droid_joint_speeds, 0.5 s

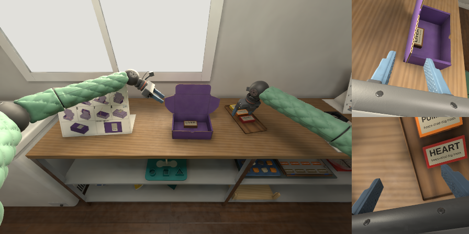R joints 54 57 -55 98 65 -82 27, 838 -421 919, 25 4 -97, 13 -99 0, 102. L joints 78 42 -83 88 123 -57 -58, 869 84 1011, -4 -77 -64, -100 2 4, 50. Torso joints 712. Base. Head 0 40. Camera 150 -2 1480, 76 0 -65, 0 -100 0

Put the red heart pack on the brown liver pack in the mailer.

[0.01, 0.06, 0.01, -0.24, 0.11, 0.11, -0.35, 0.08, 0.00, 0.00, 0.00, 0.00, 0.00, 0.00, 0.00, 0.55, -0.001, 0.000, 0.000, 0.000, 0.00, 0.00]
